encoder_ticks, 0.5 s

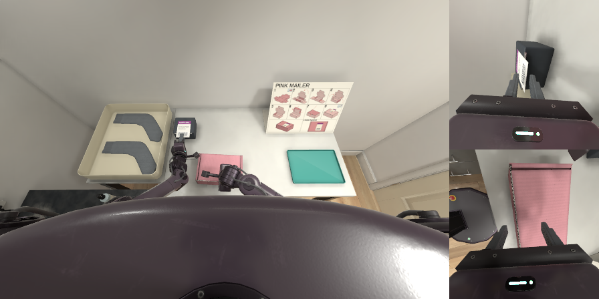R joints 0 20 -54 98 -7 -66 -23, 343 13 108, 27 15 -95, 96 -6 26, 72. L joints 13 14 -50 43 41 7 -43, 586 237 80, 96 8 -26, -26 0 -97, 22. Torso joints 945. Base. Head 0 63. Camera 119 1 855, 45 0 -89, 0 -100 0
2050,2272,1429,3165,1965,1302,1789,72,2191,2209,1482,2532,2517,2129,1556,22,945,0,0,2048,2047,2765

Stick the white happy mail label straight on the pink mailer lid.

2011,2077,1834,3112,1634,1156,1694,4,2203,2200,1486,2508,2509,2136,1560,0,945,0,0,2048,2049,2764
